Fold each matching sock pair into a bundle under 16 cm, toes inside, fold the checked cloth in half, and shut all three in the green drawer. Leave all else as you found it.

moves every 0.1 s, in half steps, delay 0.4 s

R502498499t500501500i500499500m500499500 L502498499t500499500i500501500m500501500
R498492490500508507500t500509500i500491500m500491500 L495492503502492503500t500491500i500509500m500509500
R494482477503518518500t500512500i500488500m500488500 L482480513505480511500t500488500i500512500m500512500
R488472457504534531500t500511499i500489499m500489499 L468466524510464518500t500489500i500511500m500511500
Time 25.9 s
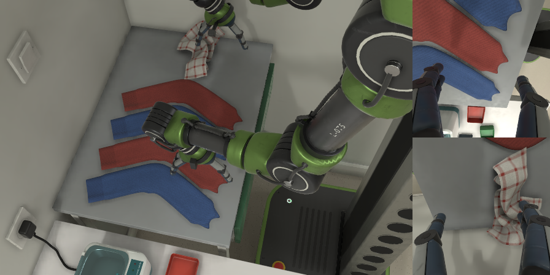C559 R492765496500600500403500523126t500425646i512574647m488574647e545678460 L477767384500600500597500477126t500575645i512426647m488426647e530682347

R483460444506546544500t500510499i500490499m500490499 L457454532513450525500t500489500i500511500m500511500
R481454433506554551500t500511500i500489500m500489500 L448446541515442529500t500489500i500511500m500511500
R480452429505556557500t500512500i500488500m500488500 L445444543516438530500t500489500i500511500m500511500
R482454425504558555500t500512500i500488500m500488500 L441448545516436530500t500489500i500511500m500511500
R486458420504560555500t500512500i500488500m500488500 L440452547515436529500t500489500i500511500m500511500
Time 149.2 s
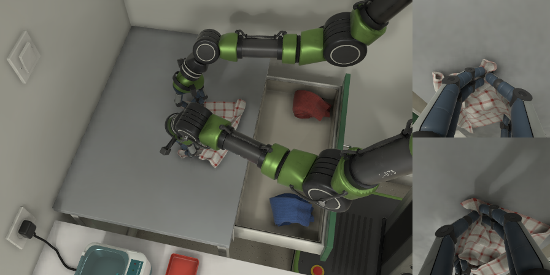C559 R469779448501600501592499539000t500489646i512505647m488505648e570711443 L467779410506600505424501566000t500513644i512500645m488502646e550714350

R497456500t500525486i500481490 L497454500499514516500
R497476500 L498476501499508508500
hold
hold
Lm500513492
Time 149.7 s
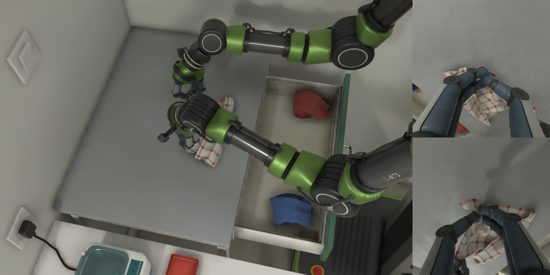C559 R467767448491600503592508539000t500491645i512503646m488505647e575713442 L465767410491600503435492576000t500508642i512503643m488504644e555716348

hold
R504498499 Lm500511492
Lm500510492
Lt500486493i500509495m500508494
R502504499 L500500500t500497498i500497500m500497499
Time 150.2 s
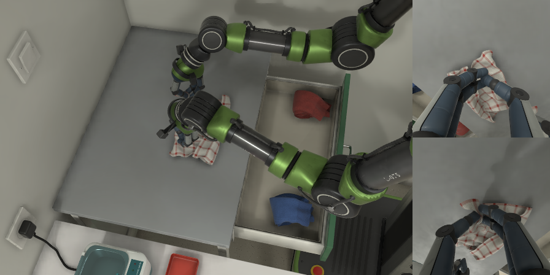C559 R467766448490599503592508539000t500491645i512503646m488505647e575713442 L465766410490599502437492577000t500508642i512503643m488504644e555716348

R503508500 L498502501500498497500t500514503i500482503m500479503
R503514500499500498500 L498504501499498496500t500523504i500469504m500474503
R503518500 L497506502499496496500i500473503
R501520502499500496500 L497506502498498494500i500482501m500482501
R501520502 L498506504498498494500i500493500m500490500
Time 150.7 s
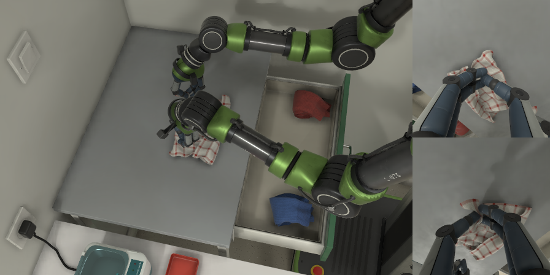C559 R467767448490600503592508539000t500491645i512503646m488505647e575713442 L465766410491600502436492577003t500513643i512494645m488493645e555716348

R501520502499500496500 L498504504498498494500
R503520500 L496504505499496496500
R503520500500500497500 L498506504499496496500
R504520499500500497500 L498506504499496496500
R503520500499500496500 L497506502499498496500
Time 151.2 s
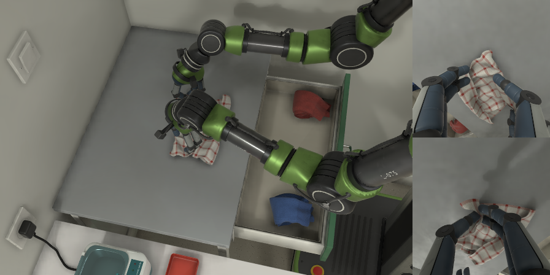C559 R467771449493600502592506539000t500491645i512503646m488505647e573713443 L464767411495600501435496575042t500530645i512471647m488471647e552715350

R503520500 L495504504499498496500
R503516500 L497504502499498496500
R503512500499500498500 L500504503499498496500
hold
hold
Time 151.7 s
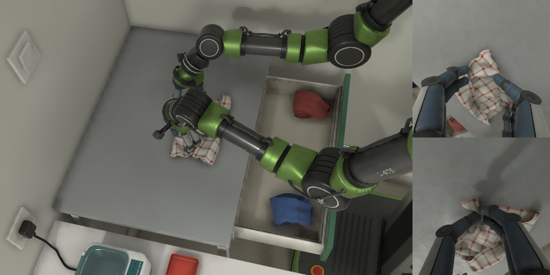C559 R468775449496600501592503539000t500491645i512503646m488505647e572712443 L463769412498600500433498574042t500530645i512471647m488471647e549714352

hold
L492504503
L483510508499500498500
L475520510498500497500
L474528512
L483536508
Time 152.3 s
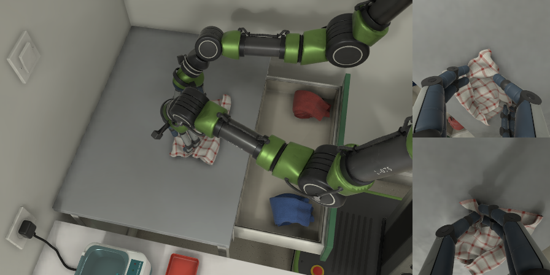C559 R468777449496600501592503539000t500491645i512503646m488505647e571712443 L463769412500600500432500573042t500530645i512471647m488471647e548713353

L494540505
L502538499498498501500
L503530498
hold
L502506499
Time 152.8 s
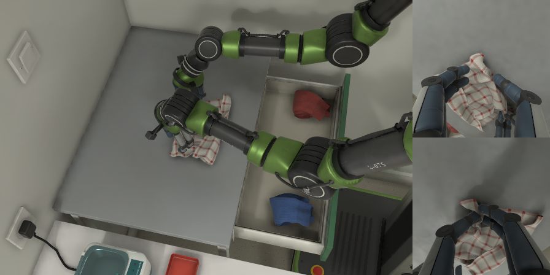C559 R468777449496600501592503539000t500491645i512503646m488505647e571712443 L458775414502600499432502573042t500530646i512471647m488471647e542709356

hold
hold
L503504500t500495500i500506500m500505500
hold
Li500506500m500505500
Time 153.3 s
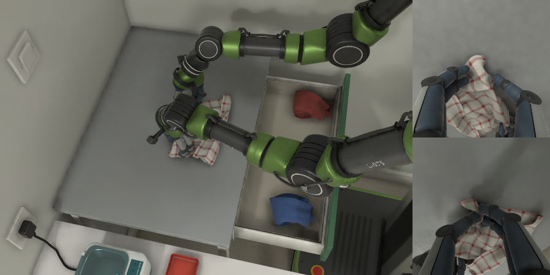C559 R468777449496600501592503539000t500491645i512503646m488505647e571712443 L458780414501600498432502573041t500530645i512471647m488471647e542709357

Lt500495500i500506500m500505500
Li500506500m500505500
Lt500495500i500505500m500505500
Lt500495500i500505500m500505500
L504502499i500505500m500505500
L504504499t500495500i500505500m500505500
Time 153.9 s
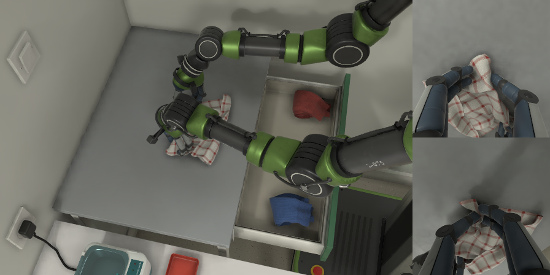C559 R468777449496600501592503539000t500491645i512503646m488505647e571712443 L458780415501600498432502573027t500523645i512480647m488478647e542709357

Lt500496500i500505500m500505500
Lt500496500i500505500m500505500
L503502498t500496500i500505500m500505500
L504504499t500496500i500505500m500505500
Lt500496500i500505500m500505500
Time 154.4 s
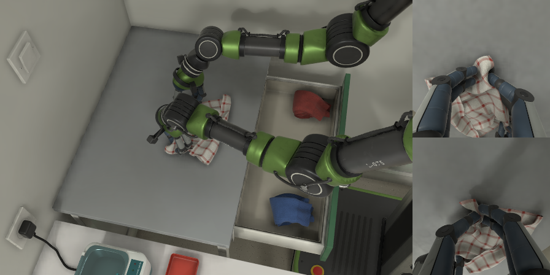C559 R468777449496600501592503539000t500491645i512503646m488505647e571712443 L458780415501600498432502573015t500517645i512487647m488485646e542709357

Lt500496500i500505500m500505500
L503502498t500496500i500505500m500504500
Lt500496500i500505500m500504500
L503504498t500495500i500505500m500504500
Lt500495500m500505500
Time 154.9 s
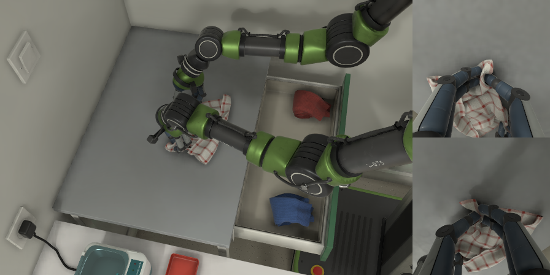C559 R468777449496600501592503539000t500491645i512503646m488505647e571712443 L458780415501600498432502573001t500511645i512495646m488492646e542709357

L503502498t500499500i500501500m500505500
R502490499501500502500 L503494498501502502500t500494497i500506497m500504498
R500482500 L503482498502504503500t500484492i500513494m500511494
R500470500501498504500 L502464499503506508500t500476487i500519490m500517491
R500462500502498506500 L500450500503506510500t500474485i500521489m500518490
R502456499502498509500 L500446500504508512500
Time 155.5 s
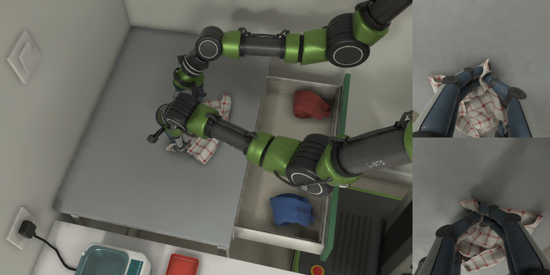C559 R468777449496600501592503539000t500491645i512503646m488505647e571712443 L458779415501600498432502573000t500511646i512496647m488496647e542709357

R500456500 L500446500504508512500
R500464500502498506500 L500454497504506512500
R497470500 L499462498505504509500
L500476500
R502490499500500503500 L502488499
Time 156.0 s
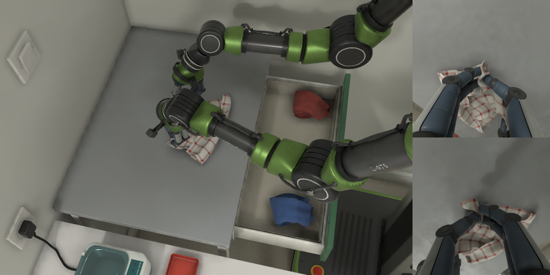C559 R467769449492600502591507540000t500491645i512503646m488505647e574713443 L458770415494600501436495576000t500509645i512497647m488497646e546712354

hold
hold
R502498499
hold
R507486499502498503500 L508486501499504506500
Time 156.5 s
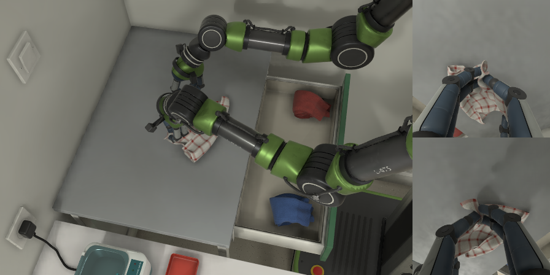C559 R467766449490599502591509541000t500491645i512503646m488504647e575713443 L457766415490599503437491577000t500509645i512497647m488497646e548713353

R521464501505494509500 L521466501500510513500
R538438503507488519500 L540438502501516524500
R555414506509484528500 L554412501503522533500
R565398508513482533500 L565396503502526539500
R567390509514480535500m500482490 L568390503502528542500
R569390507515478539500 L569392505500530543500
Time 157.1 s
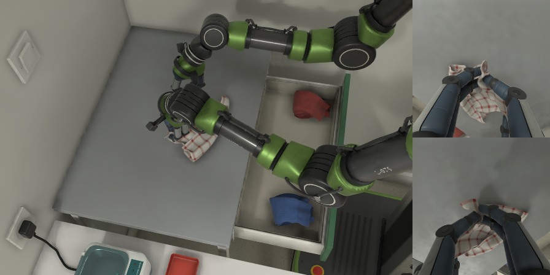C559 R468763450486599504590511543000t500491645i512503646m488504647e579715442 L459763415486599503440489579000t500509645i512497647m488497646e552715351

R572394508516474541500 L571394503501534544500
R576396510519472544500 L575398505503538546500
R579398510520470545500 L579398504502540549500
R575408508520472543500 L576408504503538546500
R563422507518474537500 L564422504503532540500
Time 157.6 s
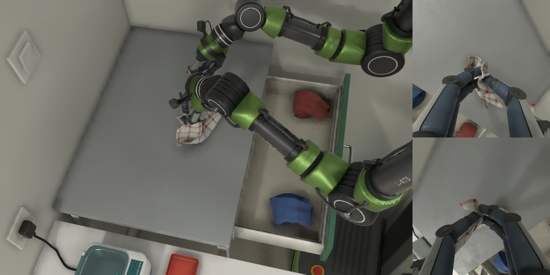C559 R483738452458590509575530559000t500491645i512503646m488504646e600721440 L473738416456589511466472590000t500509645i512497647m488497646e568720342

R544446504512482526500 L544446501504524528500
R522470503507490515500
L508490501
hold
hold
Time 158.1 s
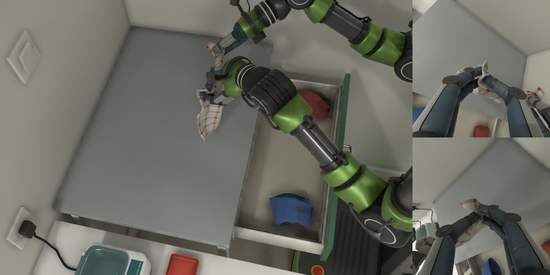C559 R496721453433574509553539575000t500491645i512503646m488504646e618722436 L487721417436573526498465594000t500509645i512498647m488497646e581722332

hold
R503498498
hold
hold
hold
